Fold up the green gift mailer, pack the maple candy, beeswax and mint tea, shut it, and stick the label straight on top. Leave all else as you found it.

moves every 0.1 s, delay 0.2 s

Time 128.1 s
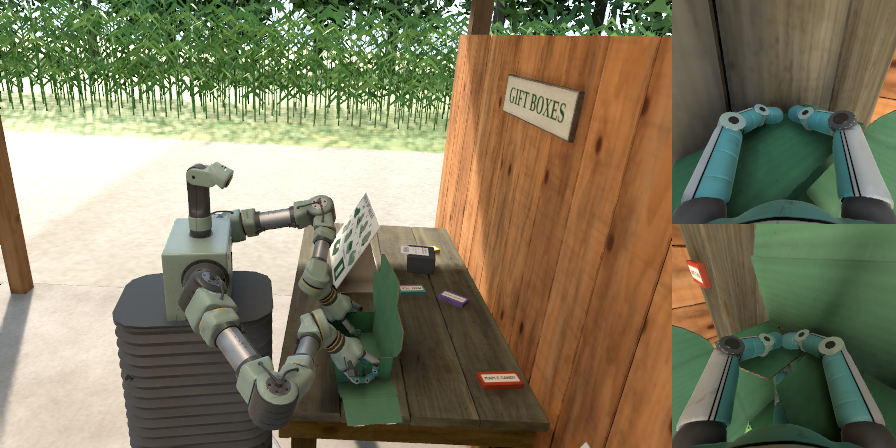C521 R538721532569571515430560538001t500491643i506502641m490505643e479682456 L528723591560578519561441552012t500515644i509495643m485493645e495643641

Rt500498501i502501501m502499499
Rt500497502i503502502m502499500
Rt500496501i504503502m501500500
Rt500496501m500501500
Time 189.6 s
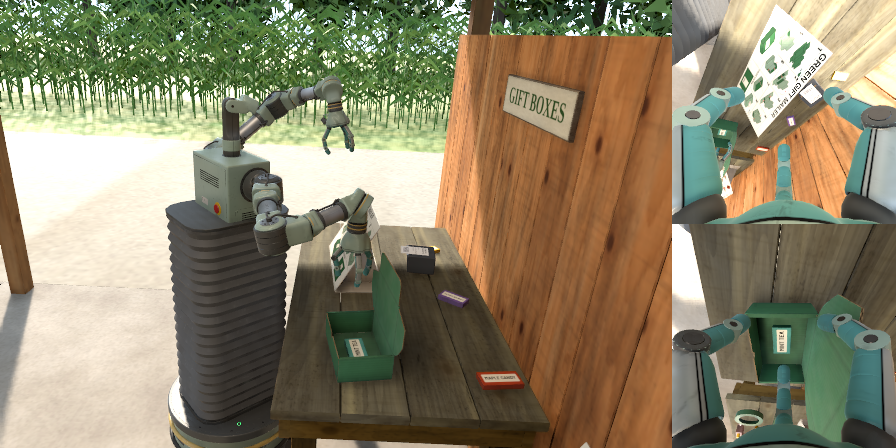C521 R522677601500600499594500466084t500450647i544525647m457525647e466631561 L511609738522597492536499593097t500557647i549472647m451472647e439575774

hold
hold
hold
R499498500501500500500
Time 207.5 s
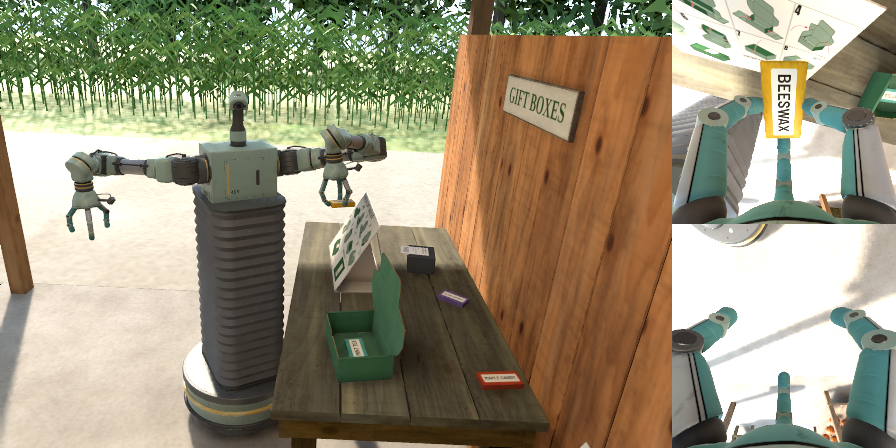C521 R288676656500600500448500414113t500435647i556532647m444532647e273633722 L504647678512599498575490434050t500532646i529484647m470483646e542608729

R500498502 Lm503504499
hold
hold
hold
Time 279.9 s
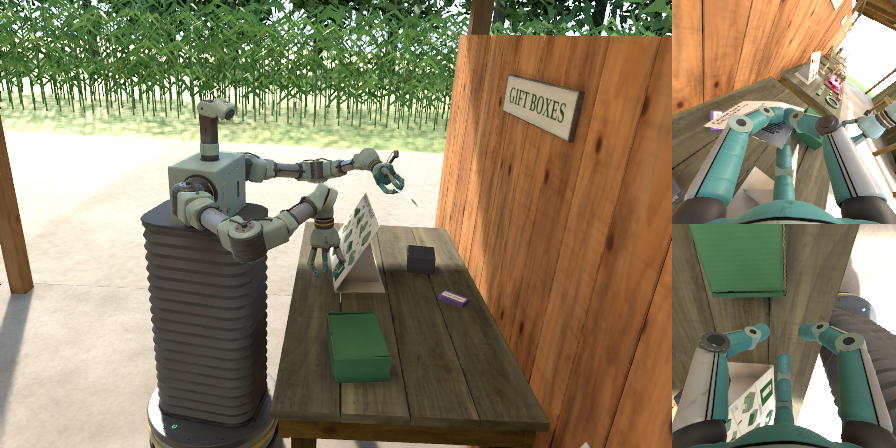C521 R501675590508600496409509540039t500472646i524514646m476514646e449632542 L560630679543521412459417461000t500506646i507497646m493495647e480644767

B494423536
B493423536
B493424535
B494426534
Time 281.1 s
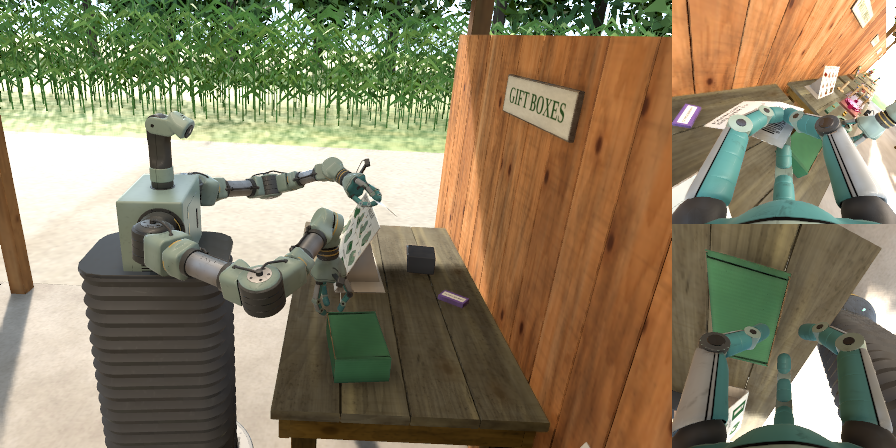C521 R506675540508600499401509514039t500472646i524514646m476514646e469632480 L539630641565521427472417451000t500506646i507497646m493495647e438644705

B497465517
B497471513
B498478510
B498485507
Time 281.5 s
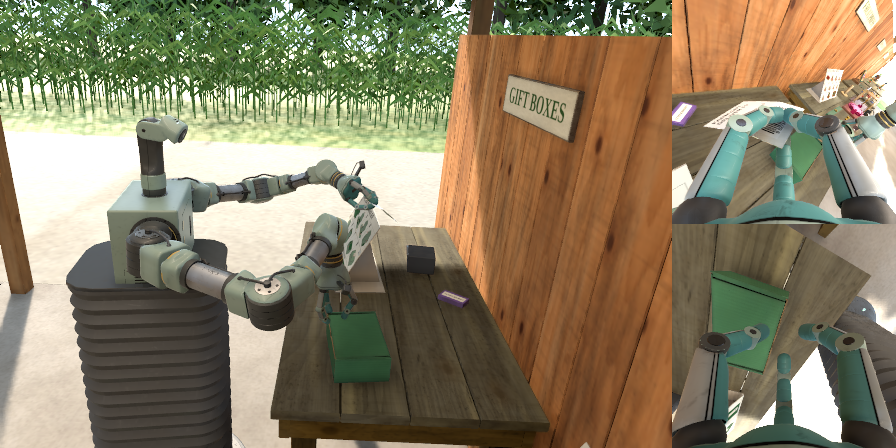C521 R509675531509600499401509509039t500472646i524514646m476514646e474632470 L537630635568521430474417450000t500506646i507497646m493495647e432644694

hold
hold
hold
hold
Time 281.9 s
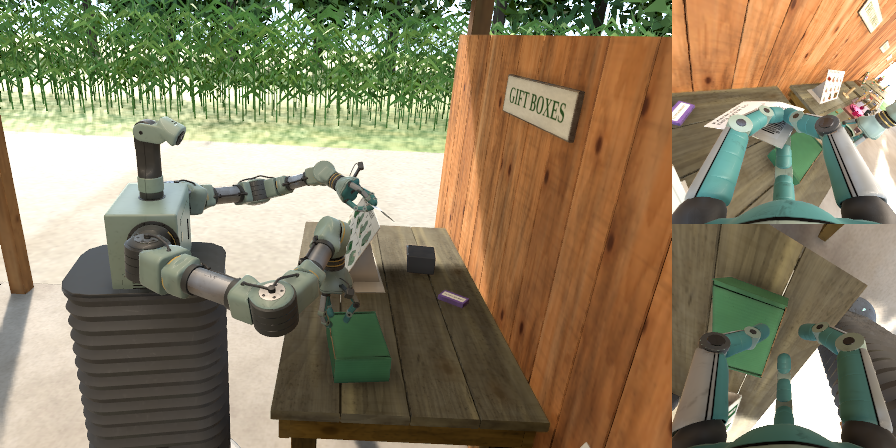C521 R509675529509600500401509508039t500472646i524514646m476514646e476632467 L536630633569521431475417450000t500506646i507497646m493495647e431644690

hold
hold
R507501498500499500500 L493512475500503500500
R516503499500497500500 L487525454500506500500
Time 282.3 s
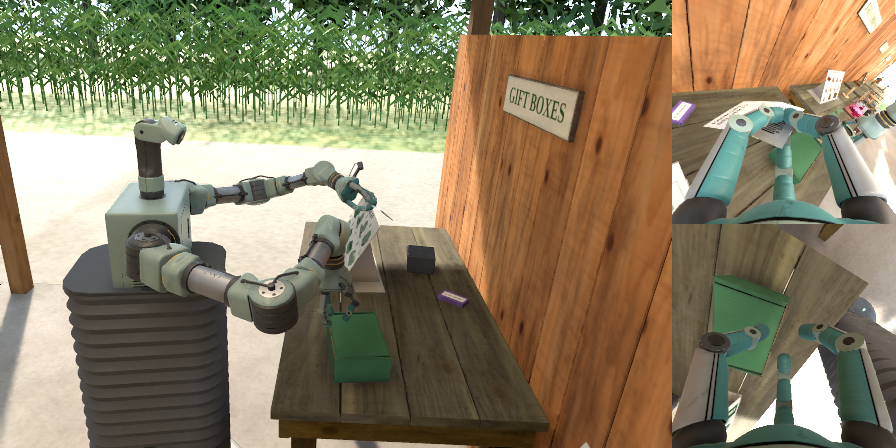C521 R509675530509600499401509508039t500472646i524514646m476514646e475632468 L536631634569521431475417450000t500506646i507497646m493495647e431644691

R524505500500496500500 L482539435500509500500
R527506500500496500500 L480542428500510500500
R528506499500496500500 L479543427500510500500
R527506499500496499500 L478542426500510500500
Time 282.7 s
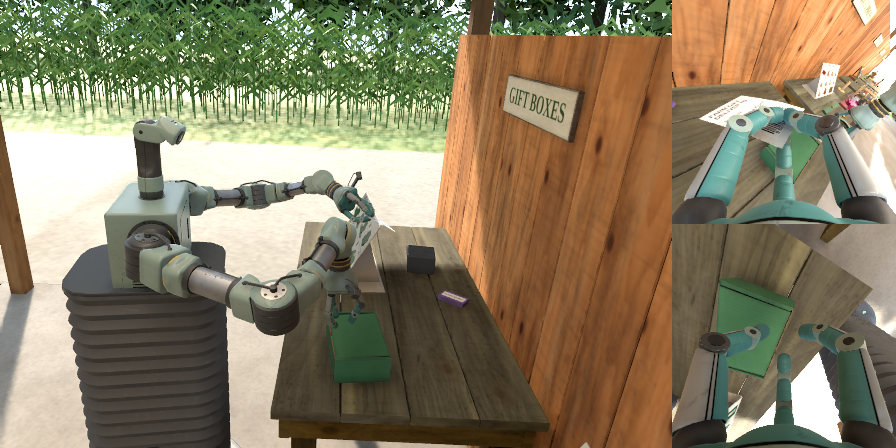C521 R514677530508600499400508505039t500472646i524514646m476514646e476634469 L533639620565521427472417451000t500506646i507497646m493495647e432647689

R527505499500495499500 L478542426500510500500
R527505499500496499500 L479542426500511500500
R526505500500496500500 L480542428500510500500
R527506500500496500500 L481542432500510500500
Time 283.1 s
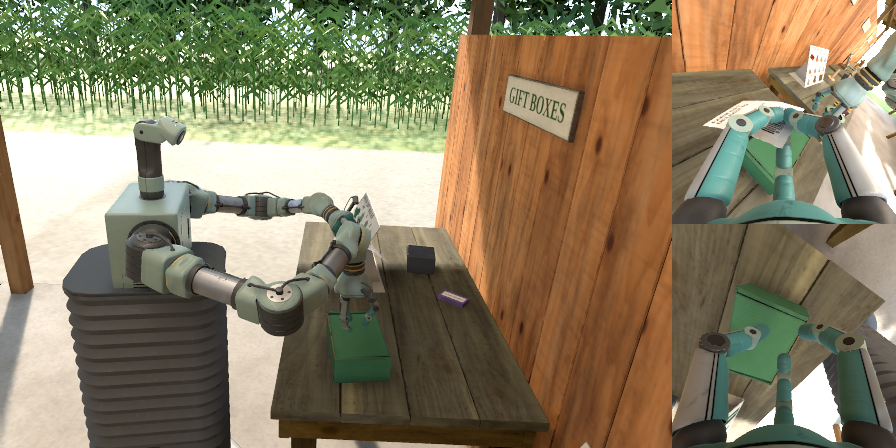C521 R525679530508600500400508500039t500472646i524514646m476514646e479637475 L527654594555521419466417455000t500506646i507497646m493495647e437658680

R528506502500495499500 L483543439500508500500
R529507503500495499500 L485543448500507500500
R529508507500495499500 L488543458500505501500
R528510512500496499500 L491543467
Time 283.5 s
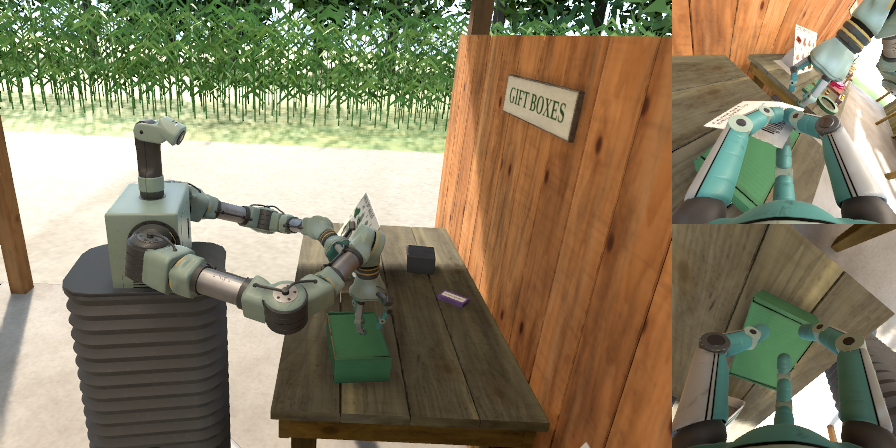C521 R534681530508600500400508495039t500472646i524514646m476514646e481640481 L522668573547521414462417459000t500506646i507497646m493495647e442667670

R523511521500496499500 L494543474500501502500
R518513529 L496543480500501502500
R510514537500498500500 L496542484500500504500
R504514541 L496539488500500506500
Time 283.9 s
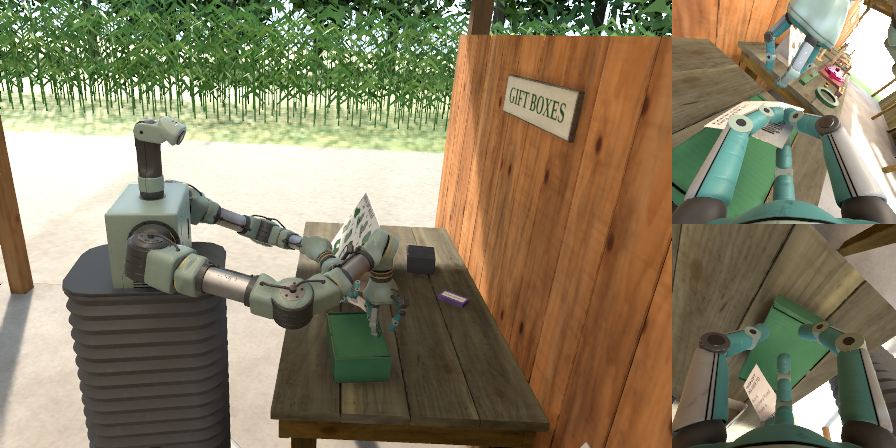C521 R542685536508600501401508490039t500472646i524514646m476514646e484642492 L521682563544522413462417460000t500506646i507497646m493495647e442675662

R500513544 L494532491500500511500
R497513544 L493526496500500516500
R496513545500500499500 L491520498499500520500
R496512542 L491518499499500521500
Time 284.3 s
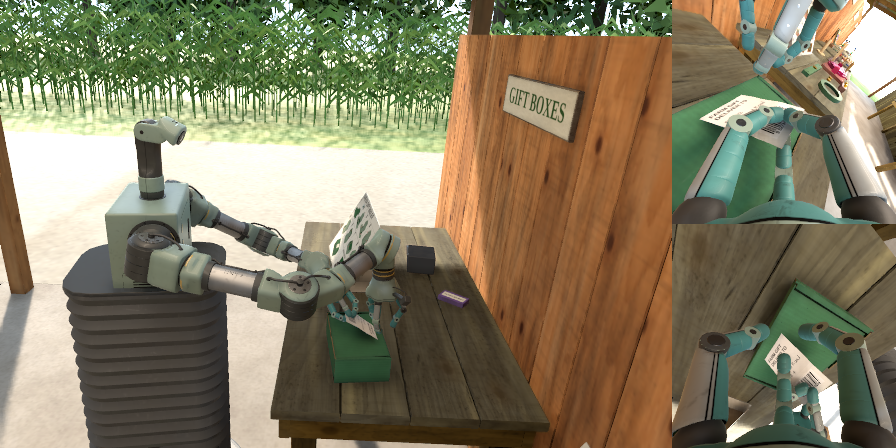C521 R543690547508600501401508489039t500472646i524514646m476514646e485644501 L520693560542525413468414460000t500506646i507497646m493495647e442680658

R497509531 L493512499499500516500
hold
hold
hold
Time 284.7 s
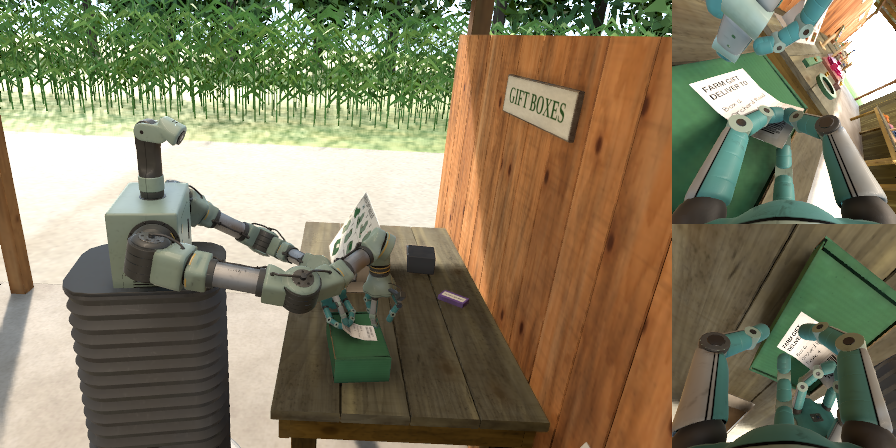C521 R542694560508600501401508490039t500472646i524514646m476514646e485646512 L517699560536531412487408462000t500506646i507497646m493495647e442680657

hold
R498498500
R498498500
hold
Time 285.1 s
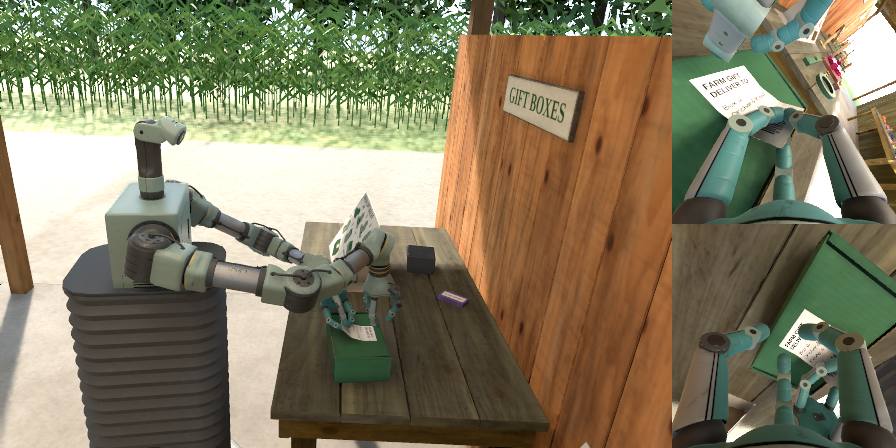C521 R542694560508600501401509489039t500472646i524514646m476514646e485646513 L517699560536532412488408462000t500506646i507497646m493495647e442680657

R497497501 L498499501
hold
L498499501
hold
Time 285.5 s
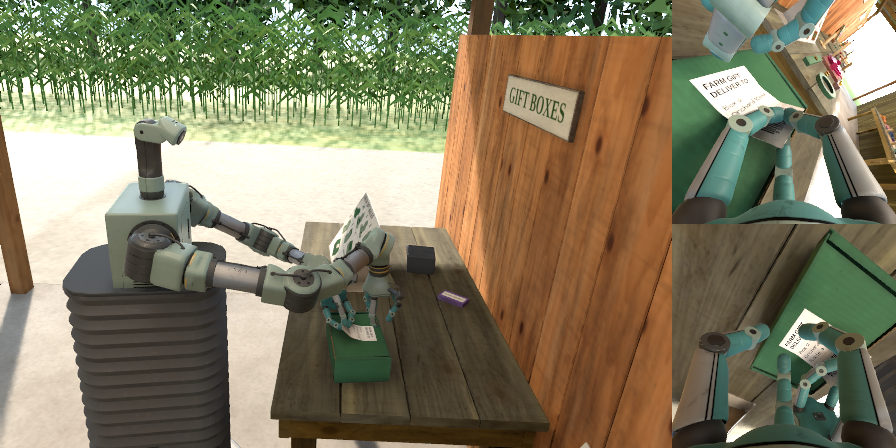C521 R542694561508600501401509489039t500472646i524514646m476514646e485646513 L517700560536532412488408462000t500506646i507497646m493495647e442680658

hold
R495511500500499500500 L501498500500499500500
R493522500 L503498499500498500500
R492526500 L503498499
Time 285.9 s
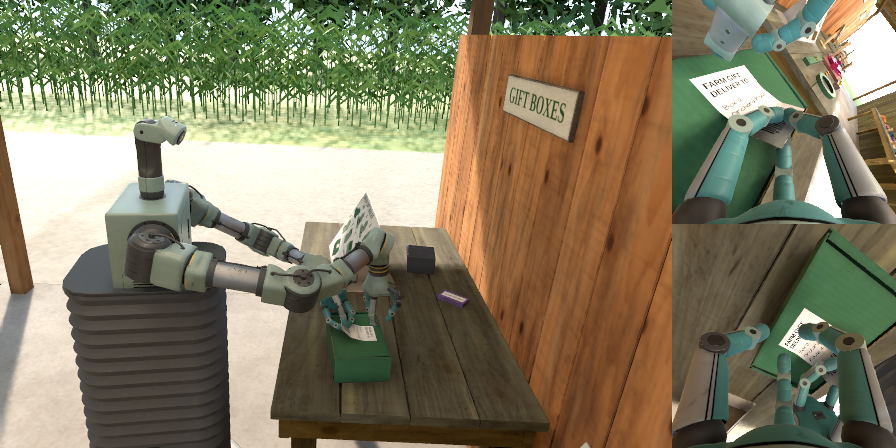C521 R542694561509600501401509489039t500472646i524514646m476514646e485646512 L517700560536532412488408462000t500506646i507497646m493495647e442680658

R495521500500499500500
R497514500
R498511500
R498510500
